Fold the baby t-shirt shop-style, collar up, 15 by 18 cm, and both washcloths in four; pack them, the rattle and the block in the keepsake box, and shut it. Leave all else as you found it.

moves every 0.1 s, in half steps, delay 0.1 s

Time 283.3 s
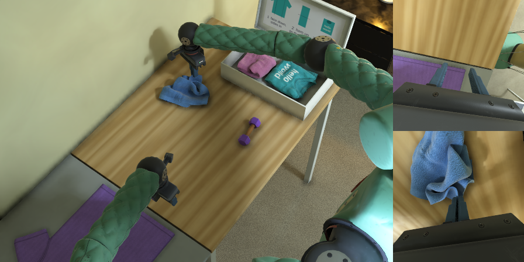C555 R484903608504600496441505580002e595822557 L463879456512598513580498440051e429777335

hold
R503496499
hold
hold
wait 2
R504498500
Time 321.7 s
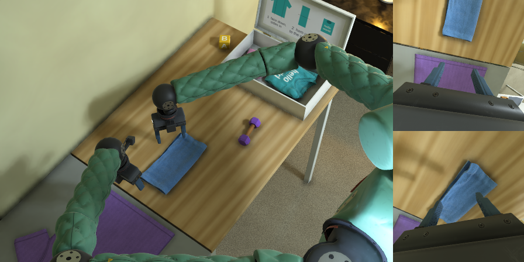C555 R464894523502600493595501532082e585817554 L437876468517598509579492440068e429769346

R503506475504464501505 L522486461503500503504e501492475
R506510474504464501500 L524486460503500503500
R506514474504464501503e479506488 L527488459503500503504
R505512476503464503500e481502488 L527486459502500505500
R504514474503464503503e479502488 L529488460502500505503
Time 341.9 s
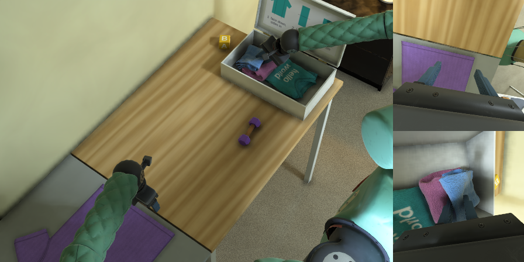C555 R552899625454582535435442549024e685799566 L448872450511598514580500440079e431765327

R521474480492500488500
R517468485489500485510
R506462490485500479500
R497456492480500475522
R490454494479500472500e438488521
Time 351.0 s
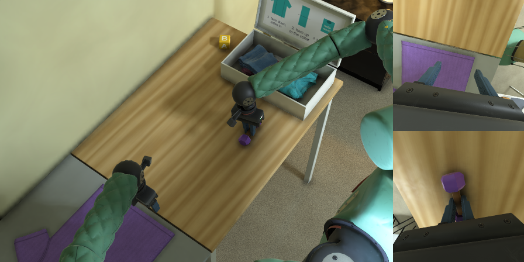C555 R536912542513599493413514548015e644808571 L448872449511598514580500440079e431765327

R501444503
R502426505
R503428508500508500500
R505438510500518500500
R509454516500526500500
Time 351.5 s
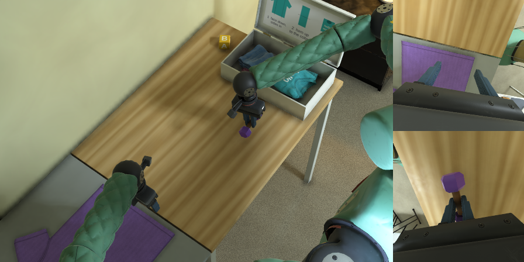C555 R537898544512599493415514551015e649802572 L448872449511598514580500440079e431765327

R511464521500532500500
R514470525500534500500
R518470531500534500500e521486502
R519470535500534500500e521484502
R520474538500534500500
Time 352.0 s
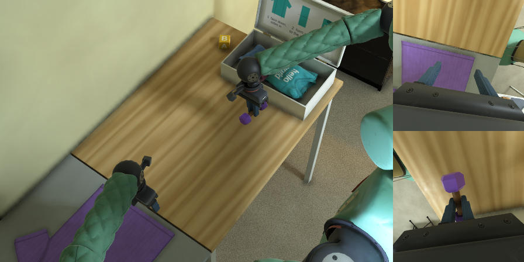C555 R540889551510599490434514574015e656798572 L448872450511598514580500440079e431765327

R522478538500532500500
R521482540502532501500
R519486540502534501500
R520488538500534500500
R519494535500534500500
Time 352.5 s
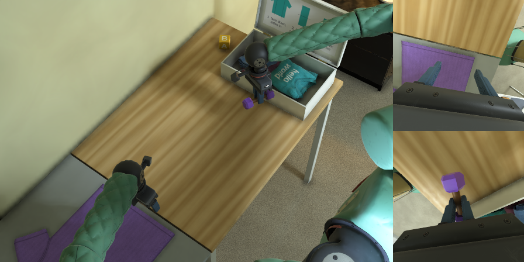C555 R545885562506599488460513591015e665796572 L448872450511598514580500440079e431765327

R516496536500534500500
R515496538500534500500
R516496541502532501500e504496500
R516496541502532501500
R515496544500534500500
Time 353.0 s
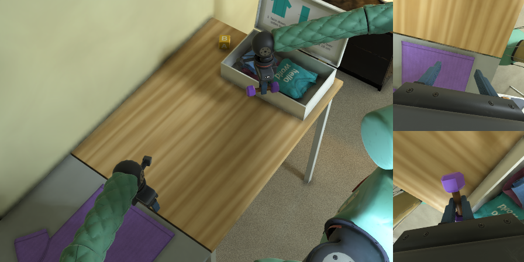C555 R550885573501599487492513599015e671794571 L448872450511598514580500440079e431765327

R514498542500534500500
R516496543502534501500
R514496540502534501500
R514496536500534500500
R513496533500534500500
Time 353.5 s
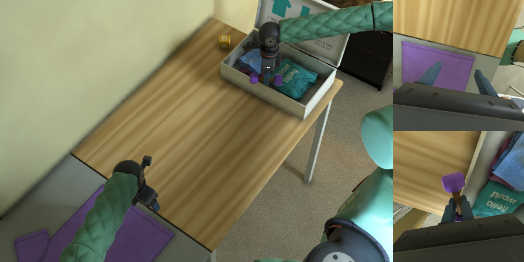C555 R553885584498599487520513597015e675794570 L448872450511598514580500440079e431765327

R513494528500534500500
R511496521502534501500
R510502519502534501500e497498501
R511524515500530500500
R512542513500528500500
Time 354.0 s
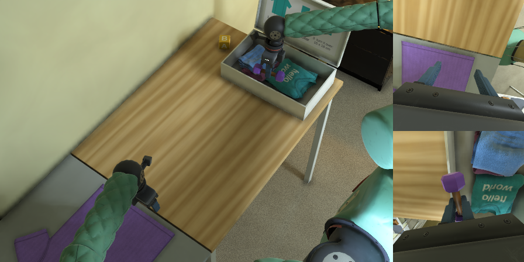C555 R556886591493599489549513586015e678794569 L448872450511598514580500440079e431765327

R508544507500520500500
R504534501500514500500
R501514498
hold
hold
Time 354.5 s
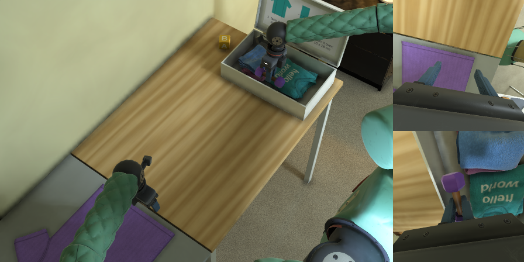C555 R557895593492599489560513579015e678797569 L448872450511598514580500440079e431765327

hold
hold
hold
R499496497
hold
hold
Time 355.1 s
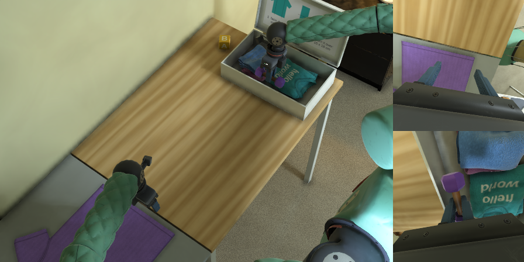C555 R557895593492599489560513579015e678797569 L448872450511598514580500440079e431765327

hold
R500500496
R500510496
R499522497
R499532497
R500538496
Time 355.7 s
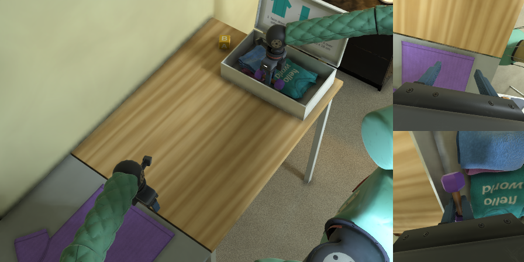C555 R557899592492599489560514579015e676799569 L448872450511598514580500440079e431765327

R500540496
R498540495
R498536495e469520503
R500528496e473516502
R501514498e480508503
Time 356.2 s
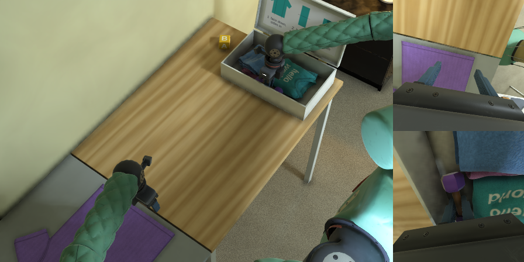C555 R556910592492599489560513579015e673803569 L448872450511598514580500440079e431765327

R500504496e482510502
hold
hold
R501496498
R501496498500500500511
hold
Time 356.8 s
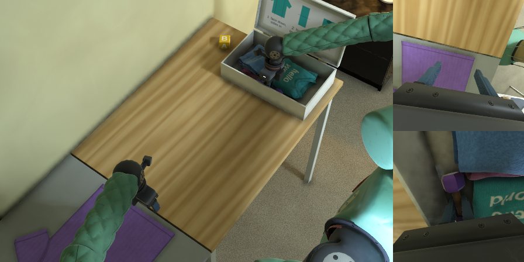C555 R556911592492599489560513579016e673803569 L448872450511598514580500440079e431765327

hold
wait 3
R501486498
R503470499
R504446501
R504428506502500501506
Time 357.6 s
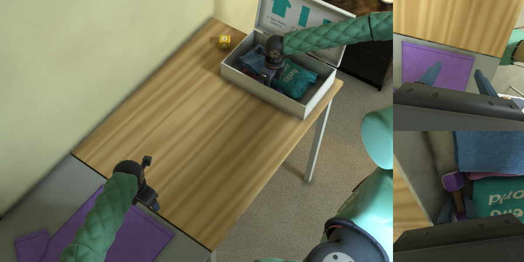C555 R557908592492599489560514579026e675801569 L448872450511598514580500440079e431765327

R504418512
R503420520504496501511e500476504
R496428537506494502500e489480506
R487434551506494502514e477484508
R480454561508492501500
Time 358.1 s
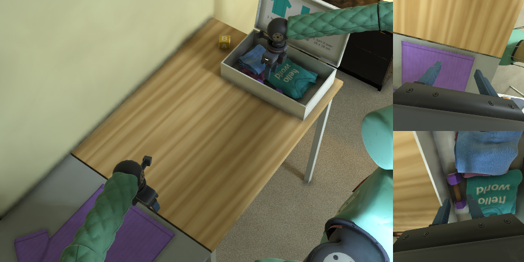C555 R557888599491599492557512581050e678794569 L448872450511598514580500440079e431765327

R479466571508488501510
R477478570508488501500
R478482569508490501504
R482490551507492503500
R490492531
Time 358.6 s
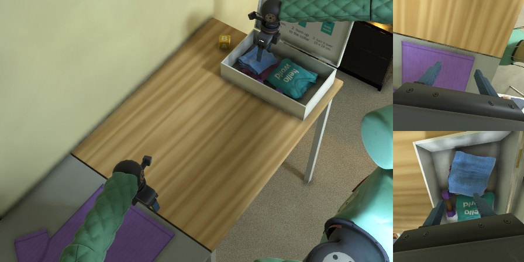C555 R551882617490599497549507587068e670794571 L448872450511598514580500440079e431765327

R495496513502498501500
hold
hold
hold
R495496509502496501500
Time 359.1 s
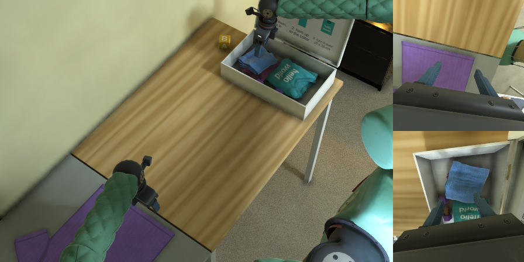C555 R550882620490599498548507588068e669794571 L448872450511598514580500440079e431765327

R485496522504492501500e461502506
R471496540505488504500
R459496557506482507503
R450498567505478508500
R448500572507476509504
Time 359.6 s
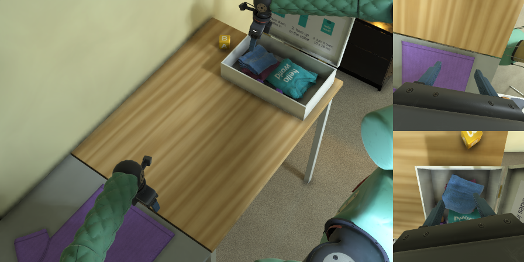C555 R541882632485599500536505593068e658796573 L448872450511598514580500440079e431765326

R445500571509476510500
R444502566509476510500e397520501
R443512564507478509500
R444524560506482507500
R447540552506484507500
